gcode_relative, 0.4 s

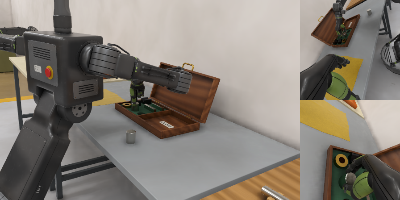R 455 57 61, 1 -1 -100, 70 71 0, 29, tips 15 25 124, 23 66 125, 5 72 125, -11 43 56, -22 42 51. L 224 494 192, 0 -1 -100, -50 87 -1, 96, tips 15 12 123, 21 -106 124, 4 -106 125, -13 -107 122, -28 -104 102. Base. Camera -559 -951 522, 72 63 -29, 67 -74 4

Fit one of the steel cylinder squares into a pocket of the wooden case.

T1 G91 G1 X-0.4 Y-0.5 Z-7.7 A-0.1 B0.2 C0.0 S16.5
T1 M100 (thumb) -5.1 -41.0 18.0
T1 M100 (index) 2.6 21.9 7.3
T1 M100 (middle) -0.1 21.8 8.1
